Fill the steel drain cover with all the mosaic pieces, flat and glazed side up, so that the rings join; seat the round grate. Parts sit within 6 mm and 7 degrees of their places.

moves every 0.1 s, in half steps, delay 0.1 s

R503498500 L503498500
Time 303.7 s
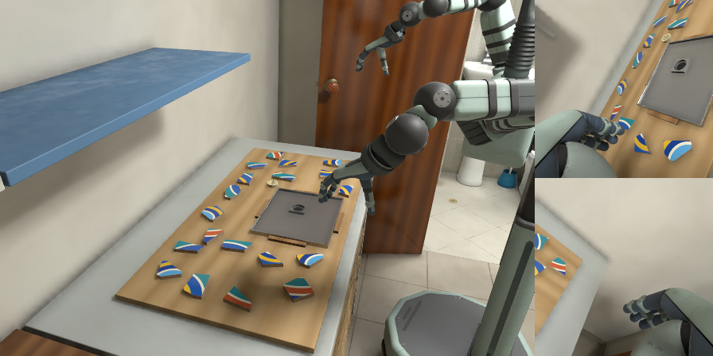C527 R586573590501600499420501560081t513490603i518589604m503590605r489590602e671517594 L543606433501600500579500439081t513510603i518411604m503411605r489410602e628550431

B500502500
B500507502
B500515503
R502500496 B501522505
B501529506
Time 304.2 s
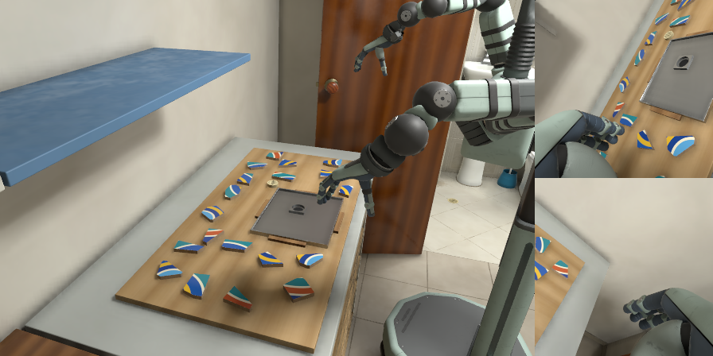C527 R583573586501600499420501560081t513490603i518589604m503590605r489590602e667517589 L541605427501600500580500440081t513510603i518411604m503411605r489410602e625550426

B501535508
B501540509
B501545510
B501549511
B501552511
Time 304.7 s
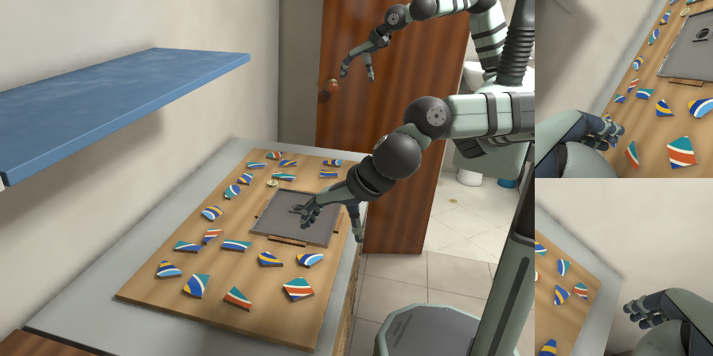C527 R566573563501600499418501557081t513490603i518589604m503590605r489590602e650517570 L530606404501600500582500443081t513510603i518411604m503411605r489410602e614550405

B501554512
B501556512
B502557513
B502556512
B501555512
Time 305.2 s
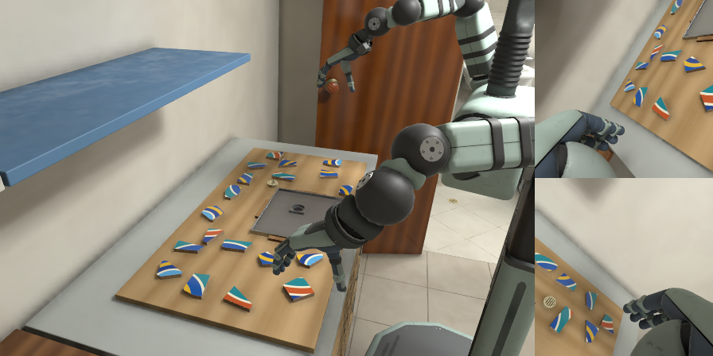C527 R543573530501600500415501552081t513490603i518589604m503590605r489590602e629517544 L515606369501600501585500447081t513510603i518411604m503411605r489410602e601550378

B501553512
B501549511
B501545510
B501541509
B501535508
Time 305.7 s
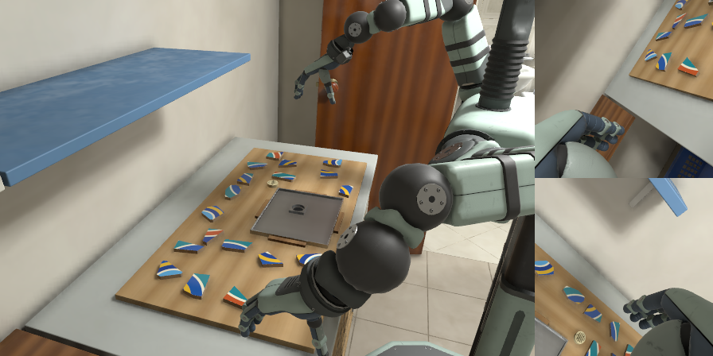C527 R529573506501600500413501549081t513490603i518589604m503590605r489590602e613516521 L507606344501600501587500450081t513510603i518411604m503411605r489410602e591550353

B501529506
B501523505
B501516504
B500508502
hold
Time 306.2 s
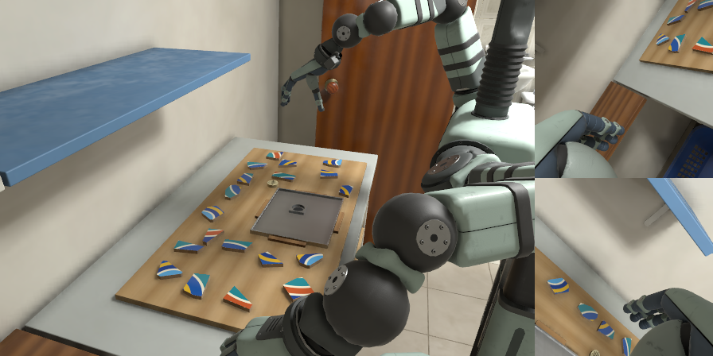C527 R522573494501600500412501548081t513490603i518589604m503590605r489590602e606516512 L503606332501600501588500452081t513510603i518411604m503411605r489410602e587550343

hold
hold
hold
hold
hold
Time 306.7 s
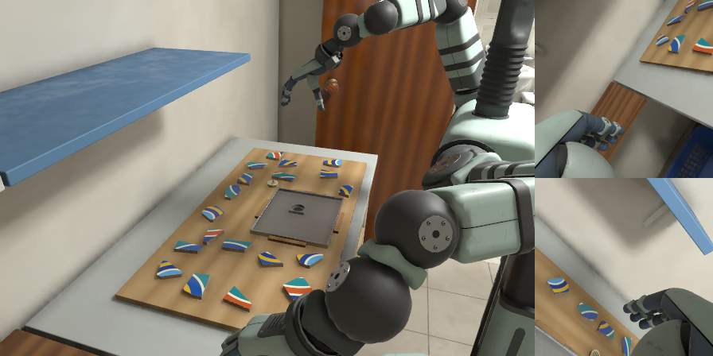C527 R522573495501600500412501548081t513490603i518589604m503590605r489590602e605517511 L503606332501600501588500452081t513510603i518411604m503411605r489410602e587550343

hold
hold
hold
Li499500500m500504500r500501500
Li498500500m500524497r500515501
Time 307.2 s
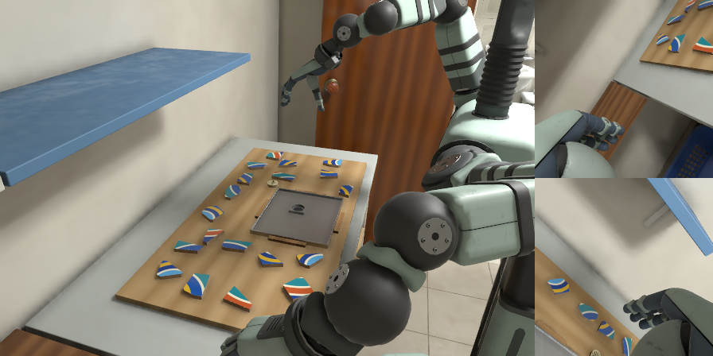C527 R522573495501600500412501548081t513490603i518589604m503590605r489590602e605517511 L503606332501600501588500452081t513510603i518411604m503411605r489410602e587550343

Li496500500m501545480r500540492
Li496500500m501545466r502553468
Lm501528462r502539454
Lr502517463
hold
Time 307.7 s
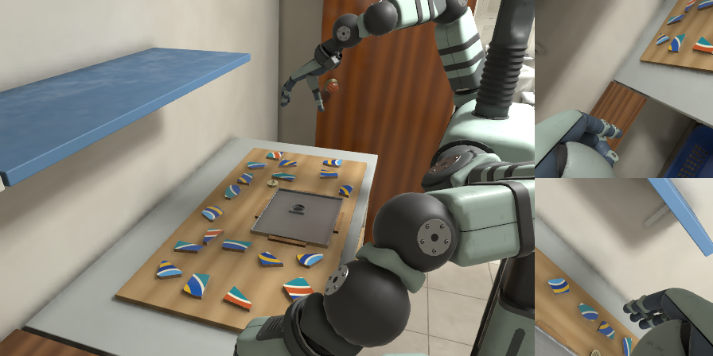C527 R522573495501600500412501548081t513490603i518589604m503590605r489590602e605517511 L503606332501600501588500452061t513510603i513412604m505463566r491466561e587550343

Lm501501496r500500494
Lr500500498
Ri499500500m500496500r500499500 Lm500500499
Ri498500500m500476497r500485501
Ri496500500m501455480r501459492
Ri496500500m502455466r502447467
